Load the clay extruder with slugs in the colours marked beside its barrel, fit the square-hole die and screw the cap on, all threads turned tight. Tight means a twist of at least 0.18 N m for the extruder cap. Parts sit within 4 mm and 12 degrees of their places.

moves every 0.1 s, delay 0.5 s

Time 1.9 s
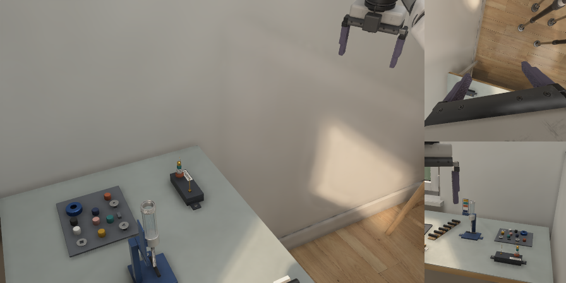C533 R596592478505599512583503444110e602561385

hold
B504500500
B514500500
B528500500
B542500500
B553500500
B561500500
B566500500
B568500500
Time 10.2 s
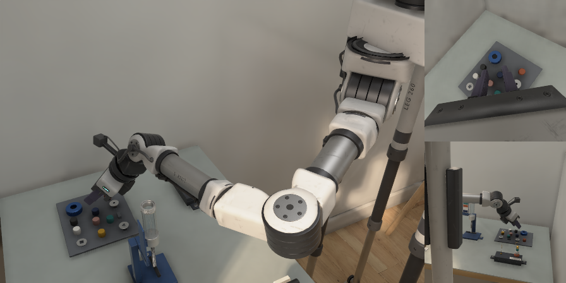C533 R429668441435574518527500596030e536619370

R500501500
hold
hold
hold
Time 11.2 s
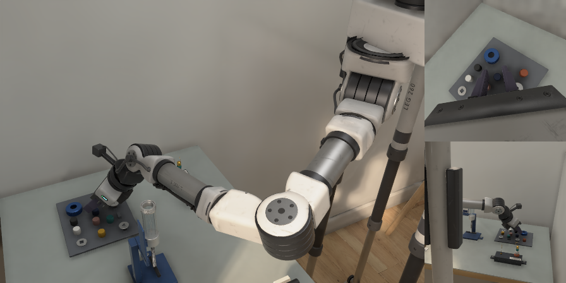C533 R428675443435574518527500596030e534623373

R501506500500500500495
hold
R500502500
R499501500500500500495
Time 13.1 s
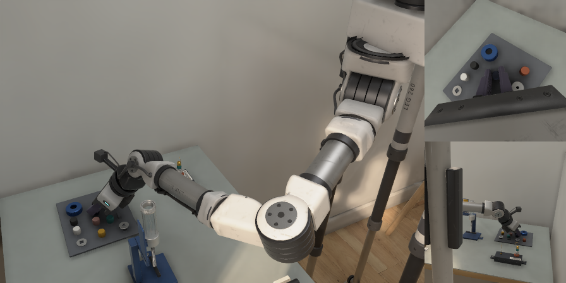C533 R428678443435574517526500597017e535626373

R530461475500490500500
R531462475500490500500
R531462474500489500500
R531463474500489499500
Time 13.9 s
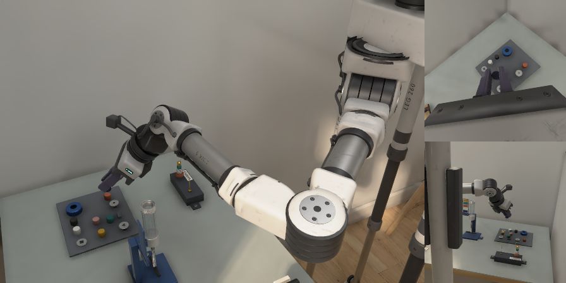C533 R444646429432573500501500600017e546613362

R535468471500490500500
R536472470500490499500
R538480469500490499500
R538490469500490500500
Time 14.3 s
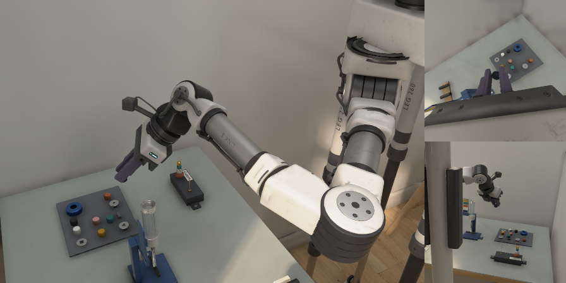C533 R457631418433574491486500599017e555606357

R529503475500492500500
R518512485500494500500
R507514493500496499500
R503510498
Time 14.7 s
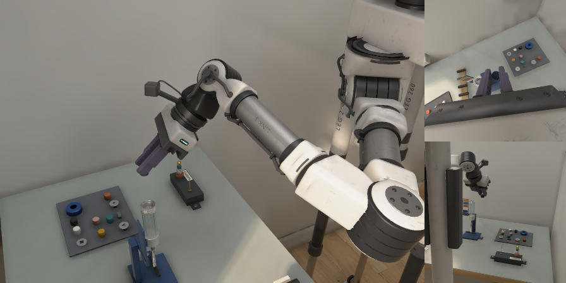C533 R470620408435574483474500597017e565601353

R500505499
R500503500
hold
R500501500
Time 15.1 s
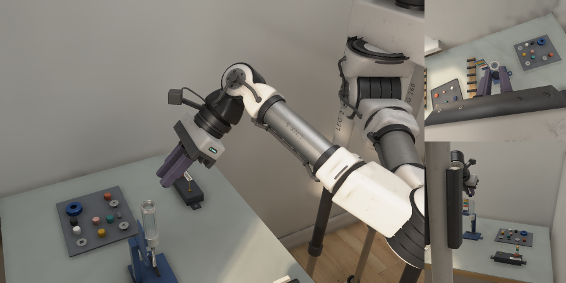C533 R480622399436573476464500593017e578603351

hold
hold
hold
R494501498
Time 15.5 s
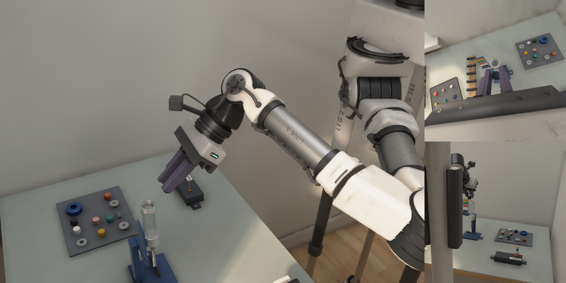C533 R480624399437574475463500593017e579604351

R487502495
R480504492
R478506491
R482509493
R489511496
R495510498
R499507499
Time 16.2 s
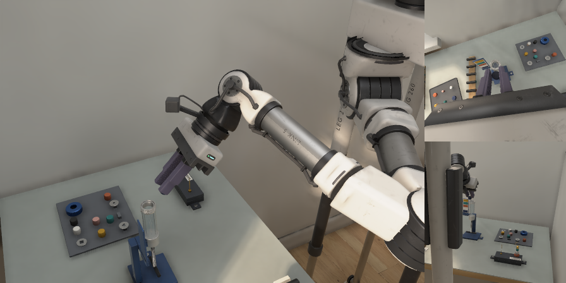C533 R477625398437574475463500593017e577604351

R500505500
R501504500500500500513
R500503500
hold
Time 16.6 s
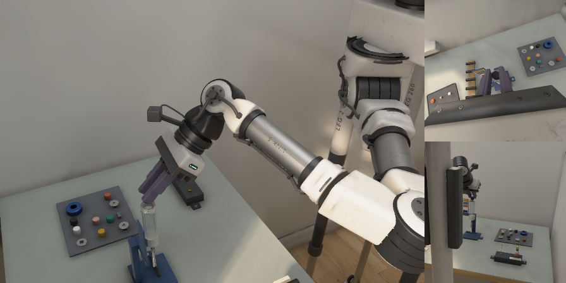C533 R471628395437574475464500593017e574606352

hold
hold
hold
hold
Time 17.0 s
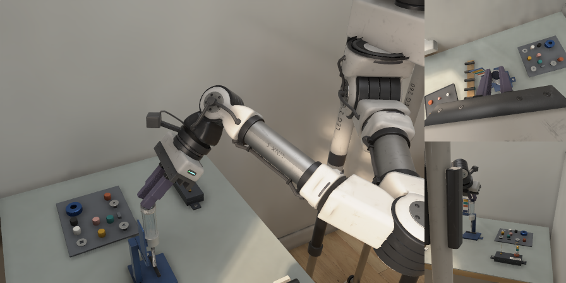C533 R471631395437574475464500593017e575607352

R500499500
R498490501500497501500
R494482504500494501500e481484502
R480485512500491500500
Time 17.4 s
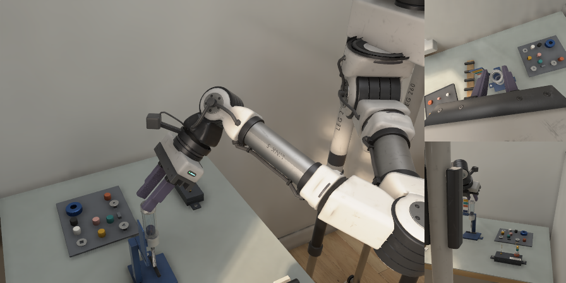C533 R471631395437574475464500593030e575607352

R466495519500488500500
R458511524500486500500
R458521524499486501500
R460528523499486501500
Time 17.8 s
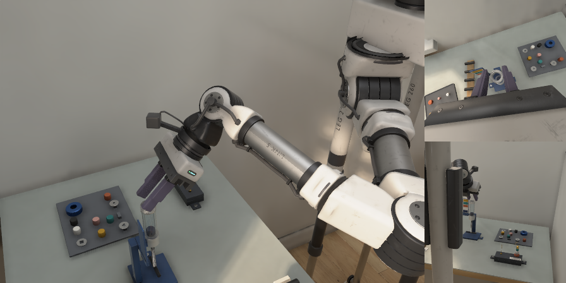C533 R470628395437573474461500592030e572605352

R462532522500486501500e448497531
R463535522500486500500e451496533
R464536521500486501500e454496536
R465538521500486501500e456502540
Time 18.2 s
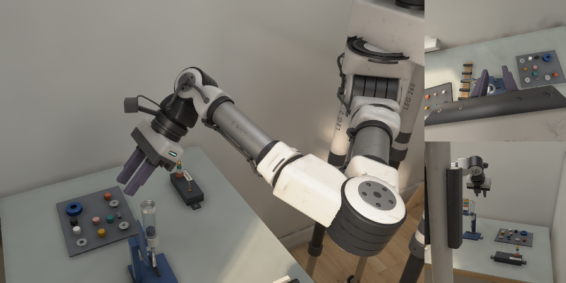C533 R457629403443574464446500584030e548601359

R465537520500486501500e460507542
R466538521500486500500e463517546
R467538520501486500500e467521548
R474538516501487500500e474515543
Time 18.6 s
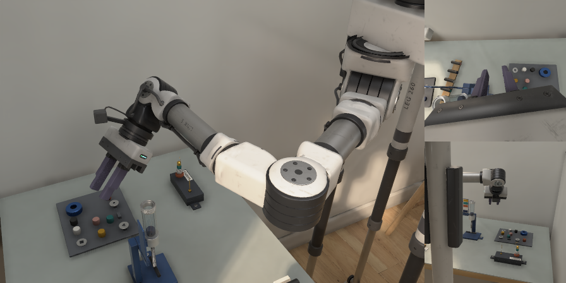C533 R442642412451573452431501572030e527601373

R482538511500489501500e481508535
R491534505500492501500e488507524
R496528502500493501500
R499519500
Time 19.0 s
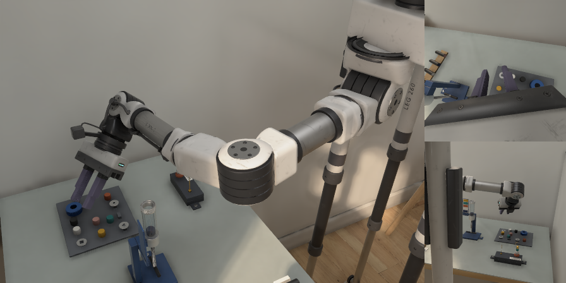C533 R428656420461572443418501557030e512606391

R500511500
hold
R500502500
R500501500
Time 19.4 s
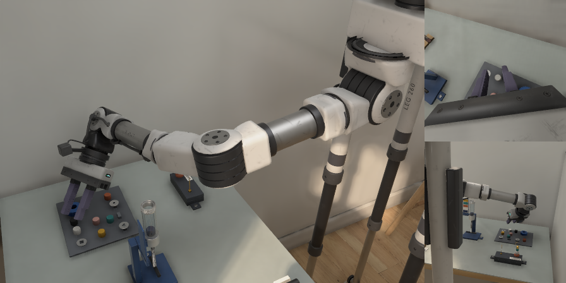C533 R421671424469572438410500544030e506610403

hold
hold
hold
R500501500
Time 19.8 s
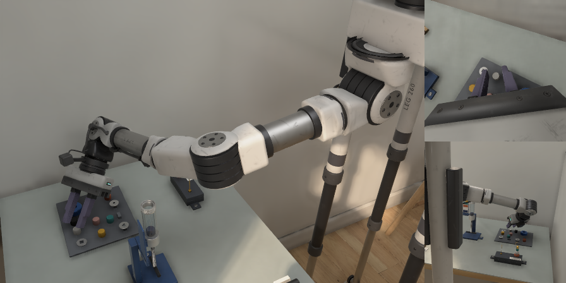C533 R421675424470572437409500542030e506611404

R500504499
R501506499
R501506499
R501506500
R500506499500500499495
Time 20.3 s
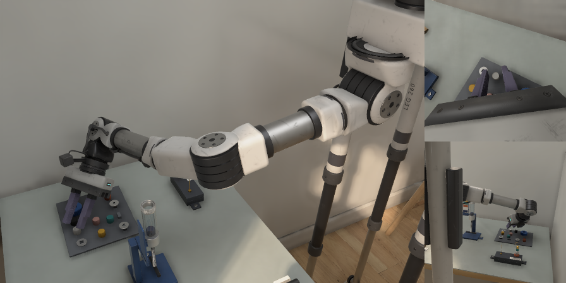C533 R421675424470572437409500542030e506611404

R500505500
R500503500
hold
hold
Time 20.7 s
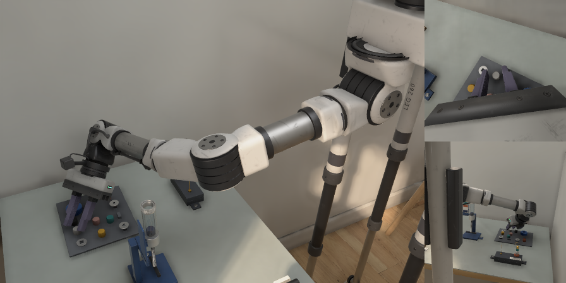C533 R422677424470572437409500542030e506613404

R500501500500499500495
hold
R500500500500500500495
hold
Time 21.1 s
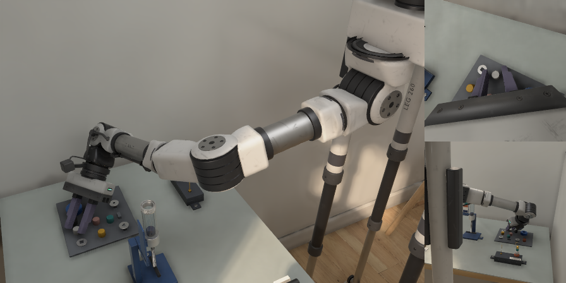C533 R422679424471572437409500542025e506613404

R500500500500500500495
R500500500
hold
hold
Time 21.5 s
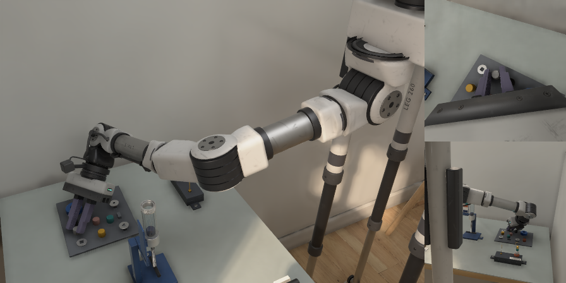C533 R422679424472572437409500541018e506614404

R500488500500503500500
R501475500500506500500
R506460496500510500500
R513453492500512500500
R522451486500513500500
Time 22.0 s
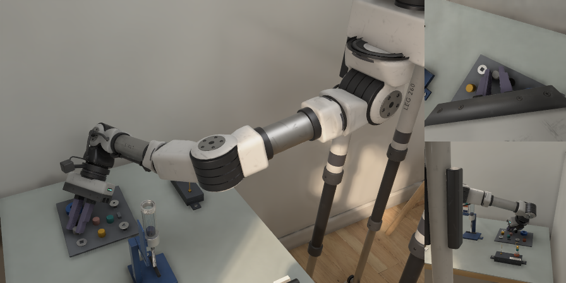C533 R422679423471572437409500542017e506613404

R530454482500513500500
R534457479500513500500
R534458479500514500500
R534458479499514500500
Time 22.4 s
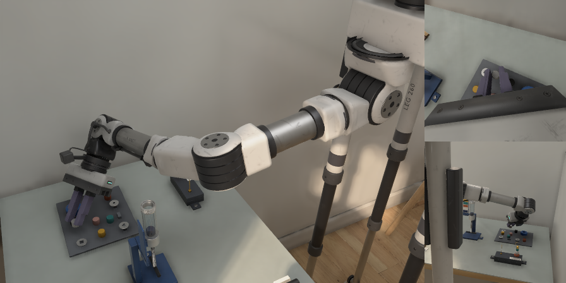C533 R423668423465572440414500550017e510606395

R535458480499514499500
R536459479500514499500
R536460479500514500500
R538463478500513500500
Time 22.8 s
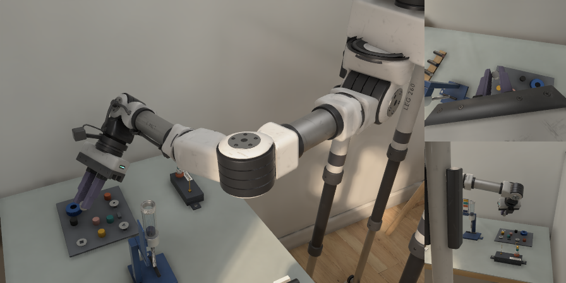C533 R435650416454572448425500566017e523595376

R540467477500513500500
R542479475500513499500
R541492476500513499500
R529509483500511500500
